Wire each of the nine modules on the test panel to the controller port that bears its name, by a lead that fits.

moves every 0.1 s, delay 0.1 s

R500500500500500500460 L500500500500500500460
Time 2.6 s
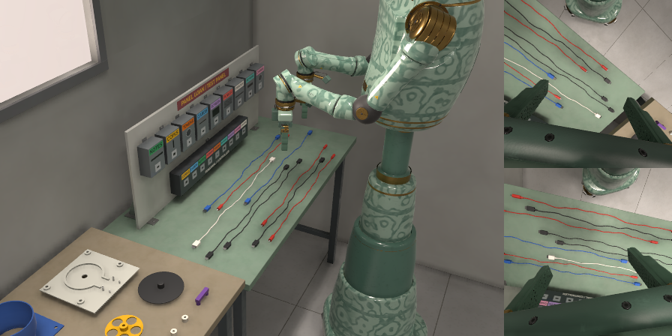C530 R550733752499600500497500400110e621689765 L528731681500600500497500400110e589681643

R499499501501502501460 L500500497499499501460
R497499502502505502460 L500499493499496502460
R496498503503508503460 L500499487498493502460
R494498504504510504468 L499499481496490503471
R493498506505512504500 L498498476495487505500
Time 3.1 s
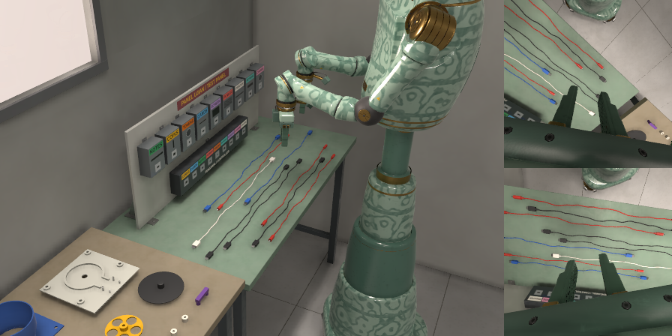C530 R548733753495600504486503401029e622689764 L528731676497600496507496400029e591683642

R492497506505514505500 L498498473495485506500
R491497506505514506500 L499499472495485506500
R491497507506514506500 L499499472494485505500
R492497507506515505500 L498498471494484505500
R492497507506515505500 L498498472494484506500e506504491
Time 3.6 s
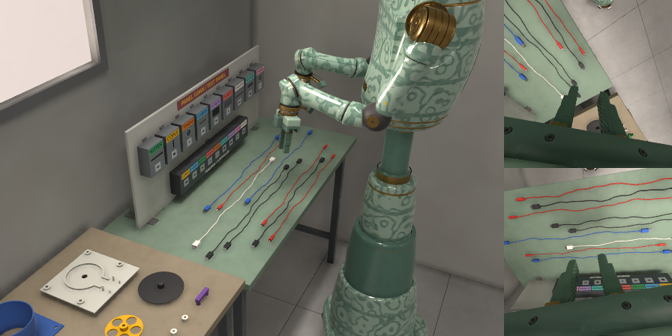C530 R543731757489598516459510410029e620690761 L527730660489598484537489408029e596686638

R492497507506514506500 L499498472494485506500e506503490
R492497506506514506500 L499498472495485506500e506503492
R492497507505514505500 L499498471495484506500e506503494
R492497507505514505500 L499498471494485506500e504502495
R492497507506515506500 L499498472494485505500e503501495
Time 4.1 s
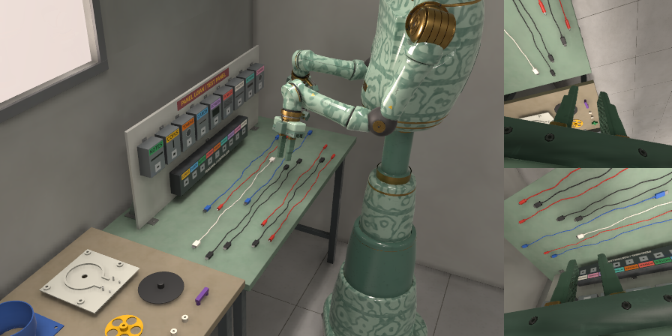C530 R539730761486595529437513424029e618690757 L526729646485595472561486422029e599687634

R493497506506515506500 L499498472494484505500e503501495
R493497506506514505500 L500498471494484506500
R492496507506514505500 L500497472494485506500
R493496507506514506500 L500497472494485506500
R493497507505514506500 L500498472495485506500
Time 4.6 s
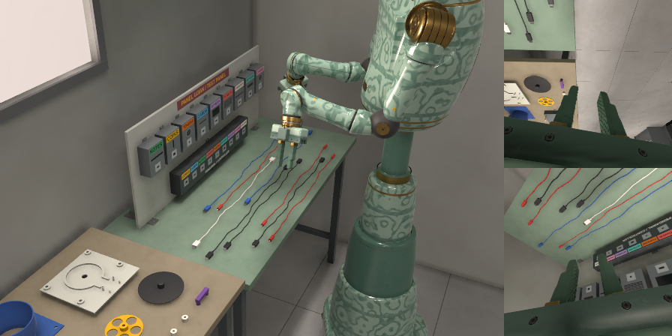C530 R535729764486589543417513446029e614690752 L526728630486589457582486445029e601688631

R493497507505514505500 L500498472495485505500
R493497507506515505500 L500498471494484505500e497499494
R493496506506515506500 L500497472494484506500e496499493
R494496506506514506500 L500497472494485506500
R494496506506514505500 L500498474495486505500
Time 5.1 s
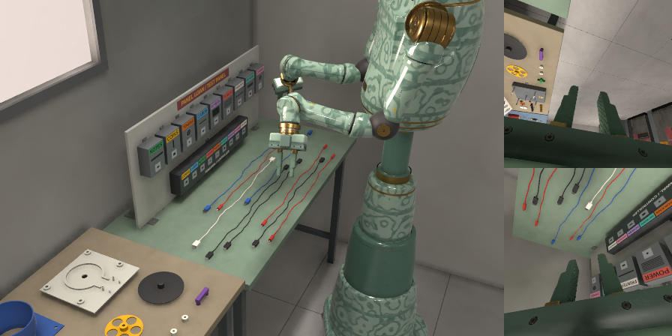C530 R531727768492582556403507476029e607689746 L525727613492582443597493476029e600688628

R494497506505513505500e487496495 L500497476495487505500
R495497505504511504500e489496498 L501498480495489504500
R496498505504509503500 L501498484496491504500
R497498503503507503500 L501498488498493503500
R498498502502506503500 L501498490498495502500
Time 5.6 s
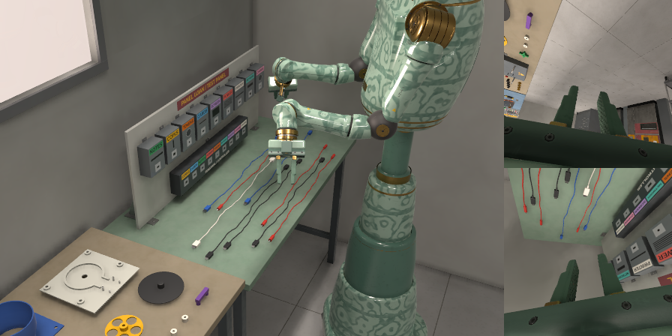C530 R528726771498577564400501496029e601687744 L526726603498577437600499496029e598687627

R499498502501504502500 L500499494499497501500
hold
hold
hold
hold
B502500498
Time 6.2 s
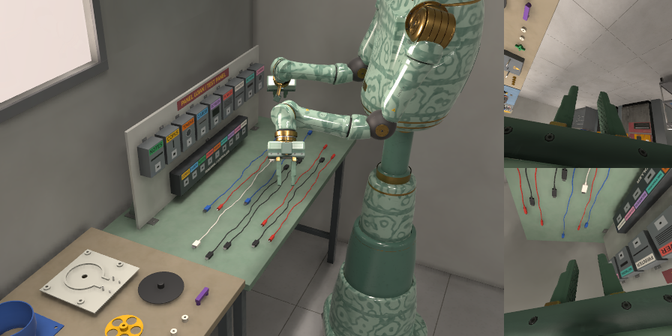C530 R528725772499577564400500500029e600686743 L525725601499577436600500499029e597687627

B506502492
B512504484
B518505477
B523505472
B525506469
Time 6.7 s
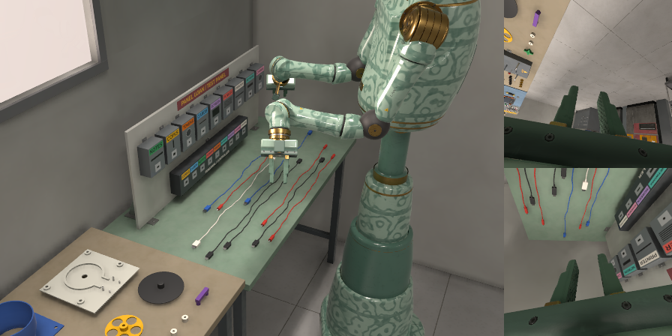C530 R527725776503577564400499505029e597686743 L515725606496577436600500493029e586687628

B524506468
R501500500 B523506469
B520505474
B516504480
B510503487
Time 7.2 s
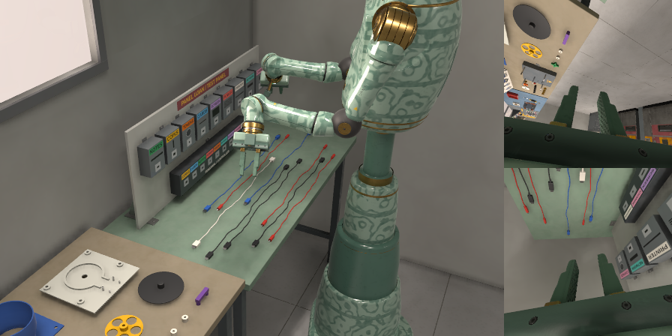C530 R524725784510577563401500516029e591686744 L494726617489577437598500482029e568687630

B505501494
hold
B501500499
B502501497
B503501496
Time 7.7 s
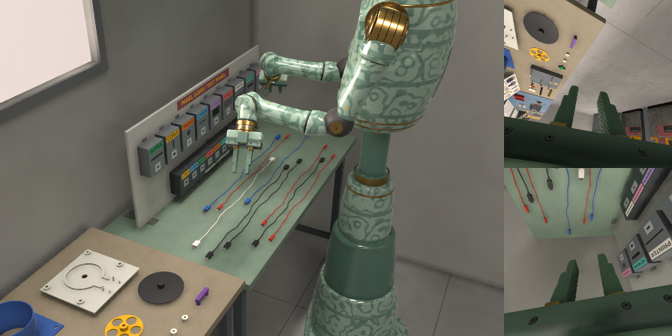C530 R524725786511577563402499518029e590686744 L491725619488577437598500481029e566687631

B504501495
L500500500 B505501494
B505502493
B506502492
B507502491
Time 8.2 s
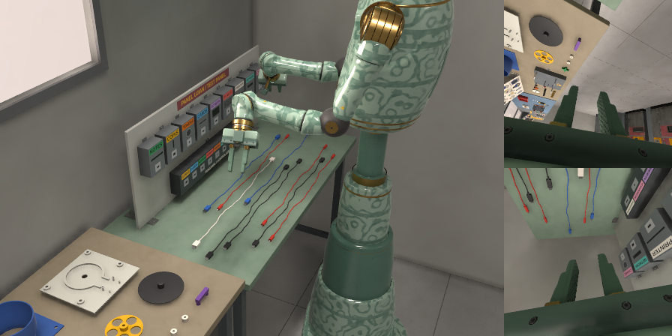C530 R523725788513577563402500520029e589686745 L487726621486577437598500479029e562687632

B508502490
B508502490
B509502489
B509502488
B509503487
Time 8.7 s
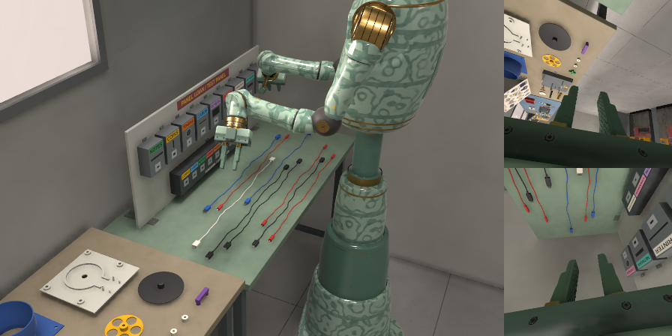C530 R523725791515577562403500524029e586686745 L479726626484577438597500474029e554687634

B510503487
B510503487
B510503487
B510503487
B510502487
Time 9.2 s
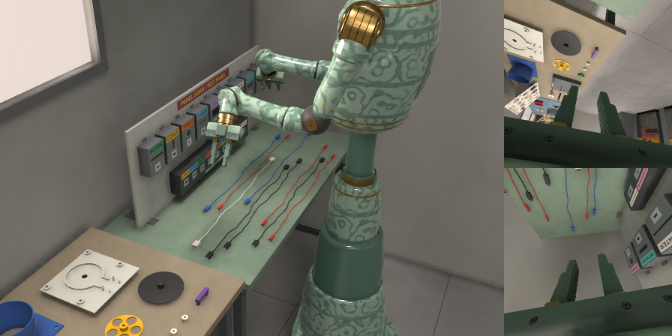C530 R523725794518577562404500529029e584686746 L472726632481577439595500470029e548687636

B510502487
B510503487
B510503488
B510502488
B509502488
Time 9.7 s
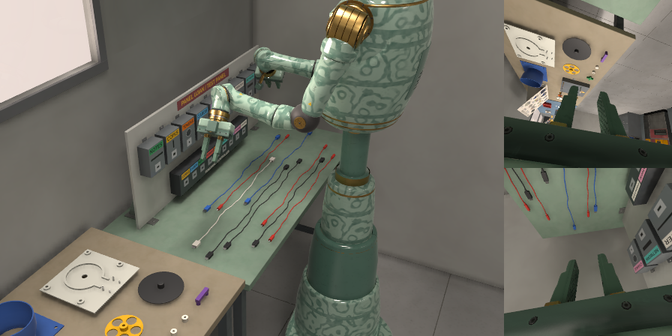C530 R523725798521577561406500533029e582686747 L464726639478577440594500465029e540687639

B508503489
B508503490
B508502490
B507501491
B506501492
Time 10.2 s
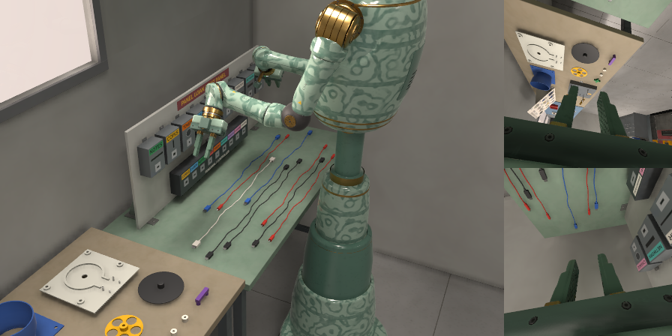C530 R523725802524577560407500538029e579686748 L456726645475577441592500461029e532687642

B505502493
B504502494
B504501496
B503500497
B502500498
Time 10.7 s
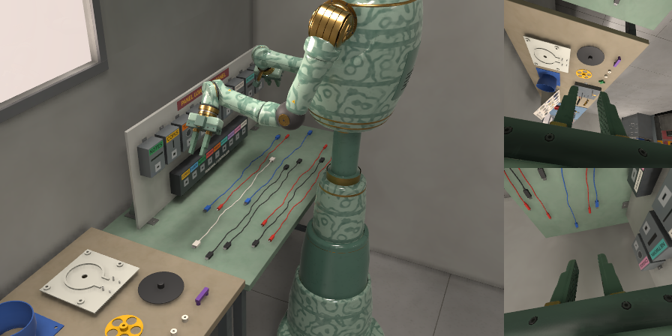C530 R523725804525577559408499540029e578686749 L453726648474577442591500459029e529687644

B501501498
hold
hold
hold
hold
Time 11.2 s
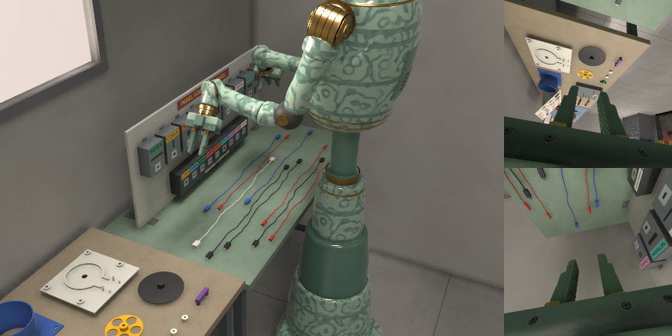C530 R523725804525577559408500540029e578686749 L452726649474577442591500459029e528687644

hold
hold
hold
hold
hold
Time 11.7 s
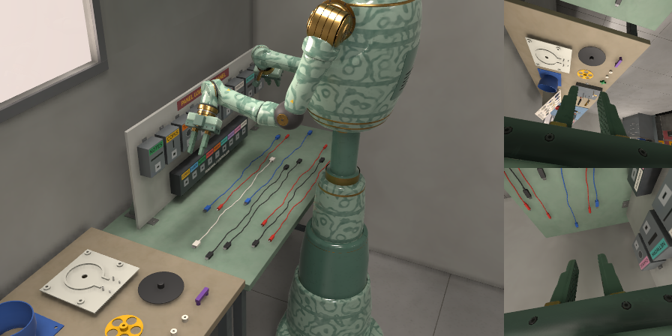C530 R523725804525577559408500540029e578686749 L452726649474577442591500459029e528687644

hold
hold
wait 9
L500500500
R500503500e500503500 L500503500e500503500
R500507500e500507500 L500507500e500507500
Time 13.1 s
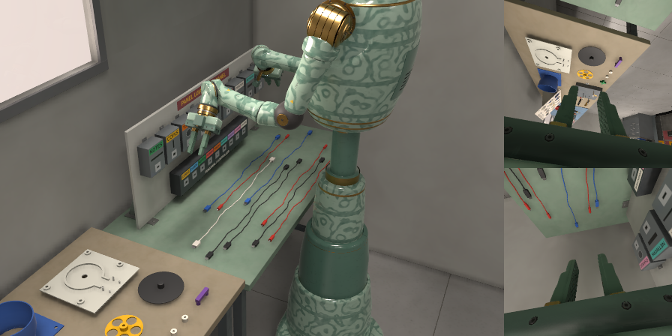C530 R523726804525577559408499540029e578686749 L452726649474577442591500459029e528687644

R501510500e500511500 L501510500e500512500
R501513500e500515500 L501513500e500515500
R500517500e500518500 L500517499e500518500
R500521500e500520500 L500520499e500520500
R500524500e500521500 L500523500e500521500
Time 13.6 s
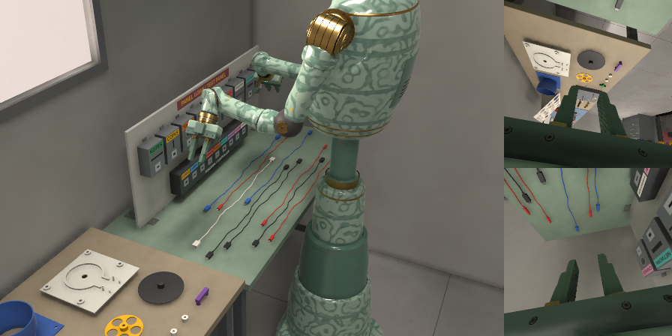C530 R523733804525577559408500540029e578693749 L452734649474577442591500459029e528693644

R501525500e501521501 L500525500e500521499
R501523500e500520501 L500524500e500520499
R500520499e500520500 L501521500e500520500
R500519499e500520500 L501518500e500520500
R500519500e500520500 L500519500e500520500
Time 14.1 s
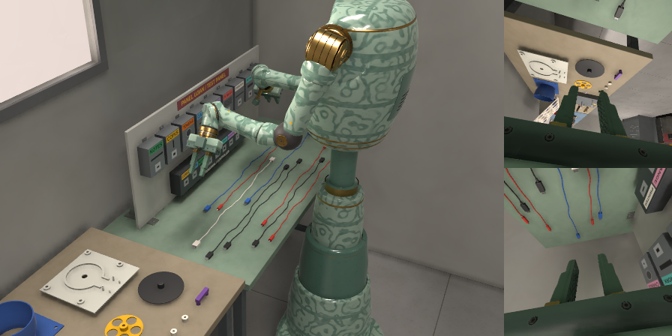C530 R523746804525577559408500540029e578704749 L452747649474577442591500459029e528705643

R500518500e500520500 L500519500e500520500
R500519500e500520500 L500519500e500520500
R501519500e500520500 L500519500e500520500
R501520500e500520500 L501520500e500520500
R501520500e500520500 L501520500e500520500
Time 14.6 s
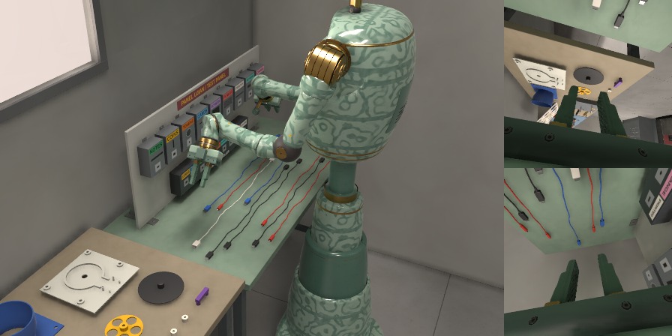C530 R523758804525577559408500540029e578718749 L452759649474577442591500459029e528718643

R500519500e500520500 L500519500e500520500
R500519500e500520500 L500518500e500520500
R500519500e500520500 L500518499e500520500
R500519500e500520499 L500519499e500520500
R501520500e500520500 L501521500e500520500
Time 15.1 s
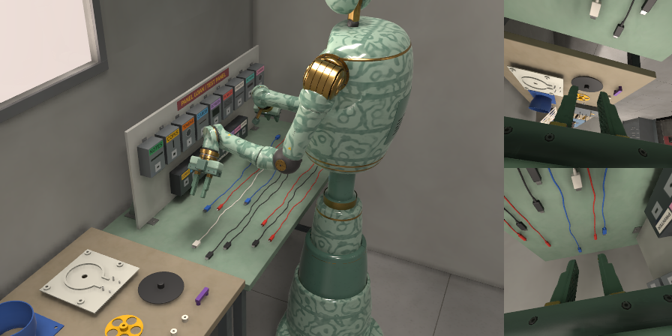C530 R523769804525577559408500540029e578729749 L452769649474577442591500459029e528729643

R501520500e500520500 L501520500e500520500
R500519500e500520500 L500519500e500520501
R500519499e499520500 L500518500e500520501
R500518499e500520500 L500518500e500520500
R500519500e500520500 L500520500e500520500
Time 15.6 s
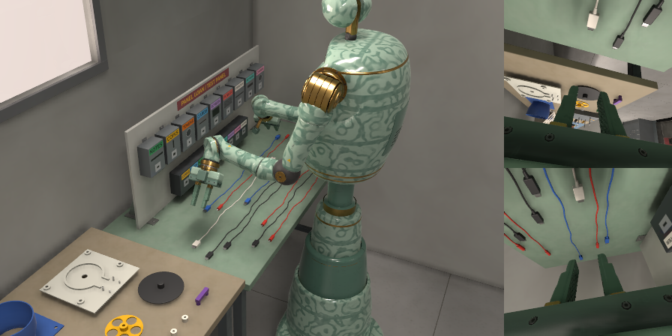C530 R523779804526577559408500540029e578738749 L452779649474577442591500459029e528738643

R500519500e499520500 L500519500e500520500
R500519500e500520500 L501519500e500520500
R501519500e500521500 L501519500e500521500
R501519500e500521499 L500519500e500521501
R500520500e499521499 L500520500e500521501
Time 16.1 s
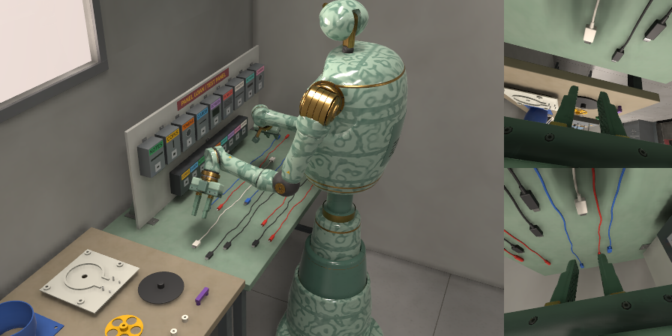C530 R523791804525577559408500540029e578751749 L453791649474577442591500459029e528752643

R500520500e499521500 L500520500e500521500
R500520500e500521500 L500520499e500521500
R500519500e500521500 L500519499e500521500
R500519500e500521500 L501519500e500521500
R500518499e500521500 L501518500e500521500
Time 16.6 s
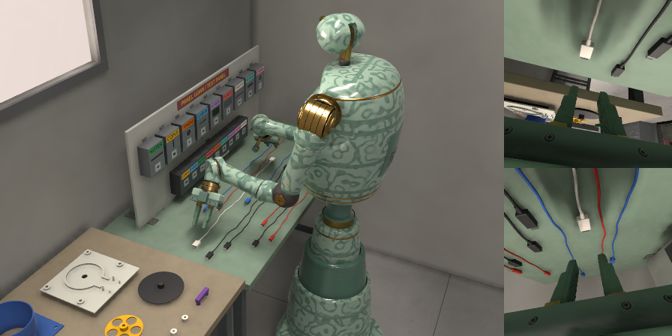C530 R523801804525577559408500540029e578761749 L452801649474577442591500459029e528761644

R500516499e500521499 L500516500e500521501
R500513500e499520498 L500513500e500520502
R501509500e499514499 L500509500e500514502
R501504500e500507500 L500505500e500507500
R500501500
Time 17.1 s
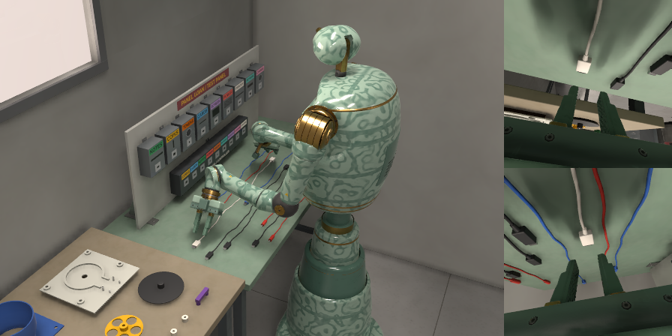C530 R523808804526577559408500540029e578771748 L452808649474577442591500459029e529771644

hold
hold
hold
R501506503500501500500 L497505501
R501511505500502500500 L493511502500501500500
R500515506500503500500 L492516502500502500500
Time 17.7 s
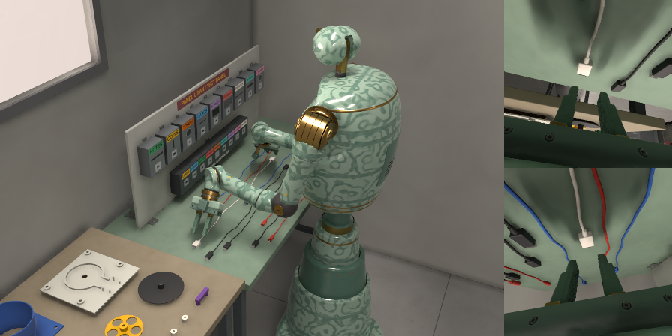C530 R523810805526577559409500541029e578771749 L451810649474577442591500459029e528772644

R500517504500503500500 L493518501500502500500
R501516502 L496517501
R501513501 L499514500
R501510501 L500511500
R500507500 L500507500
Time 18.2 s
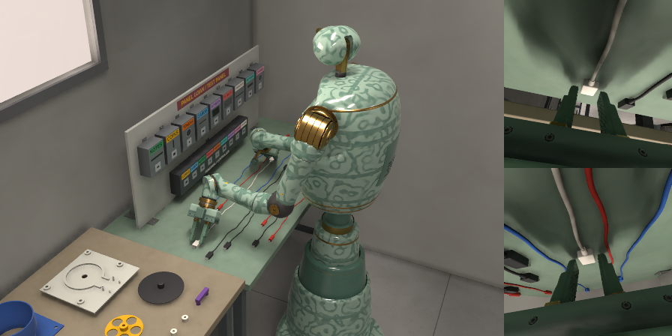C530 R523819807528576558410500544029e576771751 L449819650472577442590500457029e524771642

R500504499 L500503501
L501501500
L501500500
R501500500500500500471 L501500500500500500471
L500500500
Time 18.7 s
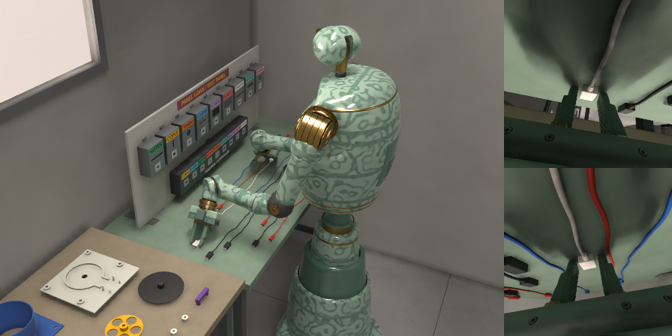C530 R523820806528577558410500544029e576771751 L449820650472577442590500457029e524771642

R500500500
hold
R500499500 L500499500
R500493500 L500493500
R500486499 L501486500
R500477498 L501477501e503501501
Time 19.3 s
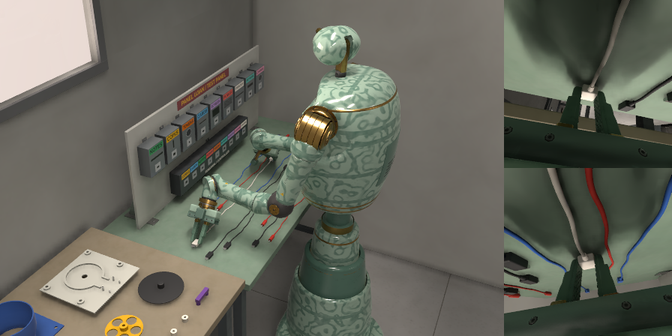C530 R523817806528577558410500544020e576771750 L449817650472577442590500456020e525771643

R499469499e497499495 L501469501e502500503
R499464499e494498494 L501464501
R499463499e491497492 L501463501
R500469499e491498493 L500469500
R500478499e493498495 L500478500
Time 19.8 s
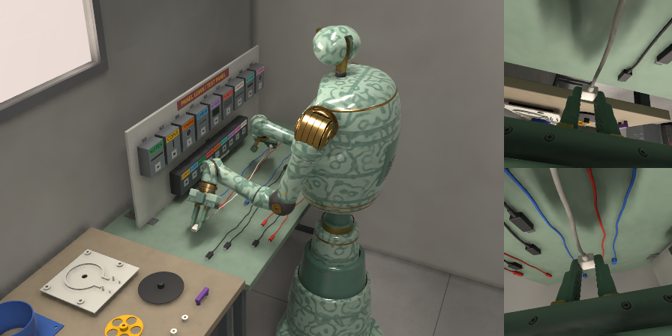C530 R523799806528577558410499544020e574770747 L449799651472577443590500456020e526771647

R500489500 L501489500
R500496500
hold
L500500500
hold
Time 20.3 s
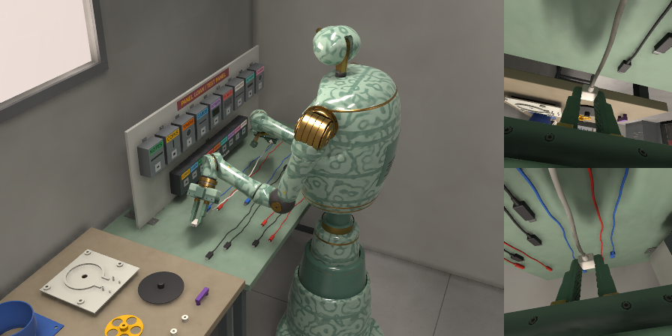C530 R523796806528576558410500544020e573770746 L449797651472577442590500457020e526770648

hold
hold
hold
hold
hold
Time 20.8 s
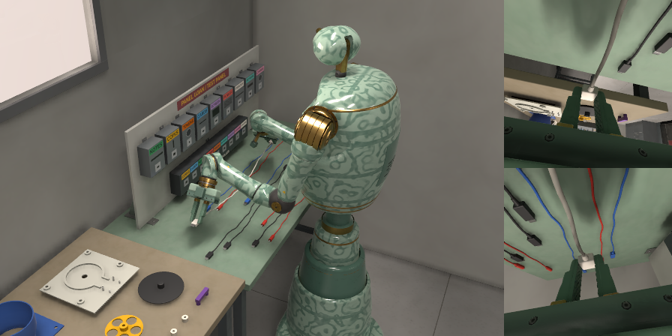C530 R523796806528576558410500544020e573770746 L449797651472577442590500457020e526770648

hold
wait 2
Re502500506
Re504501512
hold
hold
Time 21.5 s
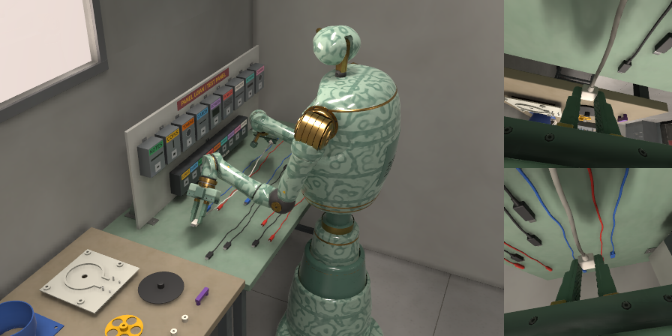C530 R523796806528576558410500544020e574770749 L449797651472577442590500457020e526770648

hold
hold
B500496500
B500488500
B499478500
B499468500
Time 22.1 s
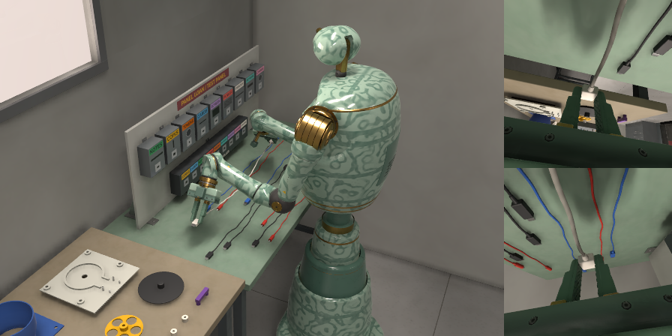C530 R524796808528576558410500544020e576770753 L451797653472577442590500457020e528770653

B499460500
B499455500
B498451499
B498449499
B499450500
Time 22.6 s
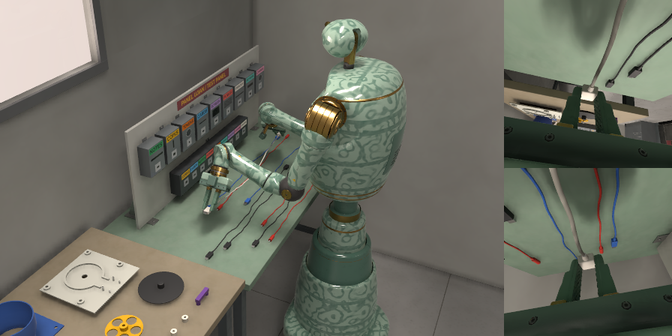C530 R535796830528576558410500544020e588770776 L462797675472577442590500456020e539770675

B499452500
B499456500
B499463500
B499471500
B499481500
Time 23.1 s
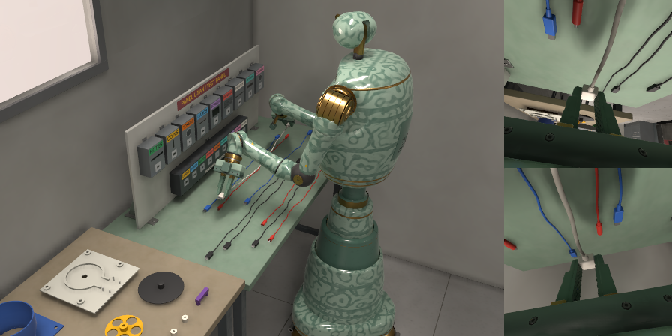C530 R546796850528577558410500544020e596770793 L472796695472577442590500457020e548770692

B499491500
hold
hold
hold
hold
